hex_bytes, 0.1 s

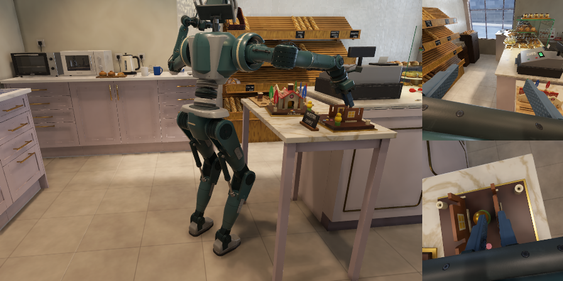R 633 259 1217, 49 87 7, 14 0 -99, 20. L 32 -127 1986, 94 12 33, 30 24 -92, 110. Base. Camera 1226, 0 34 94, 100 1 0

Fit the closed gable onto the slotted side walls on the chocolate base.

83E70F76D85B7F378ED27800800800800800800000800800800
